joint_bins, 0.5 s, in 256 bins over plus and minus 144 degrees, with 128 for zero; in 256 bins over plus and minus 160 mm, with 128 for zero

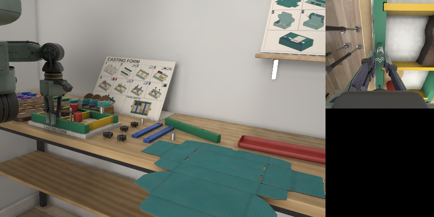R joints -87 105 65 141 -119 -93 -148, 492 54 893, 0 0 -100, 100 0 0, 21. Torso joints 577. Base. Camera -202 -747 1173, 87 44 -22, 46 -89 6

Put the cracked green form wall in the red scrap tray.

128 129 124 126 124 126 129 0 128 128 128 128
